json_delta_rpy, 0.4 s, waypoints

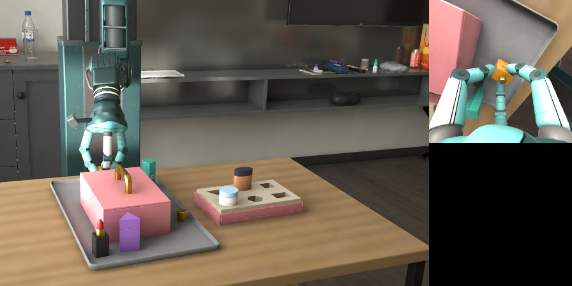R 364 -90 52, 7 -7 -99, -99 10 -8, 24, tips 0 -20 151, 18 10 152, -17 10 152. Base. Camera 1623 -352 514, -88 38 -29, 38 92 5

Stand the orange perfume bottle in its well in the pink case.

{"arm": {"position": {"x": -0.1, "y": 0.0, "z": 24.1}, "grip": 0.06, "thumb": {"thumb_x": 0.0, "thumb_y": 7.5, "thumb_z": -3.1}, "index": {"index_x": -14.0, "index_y": -8.4, "index_z": -6.8}, "middle": {"middle_x": 13.9, "middle_y": -8.4, "middle_z": -6.8}}, "base": {"forward": -0.2, "left": 0.0, "turn_left": 0.0}}
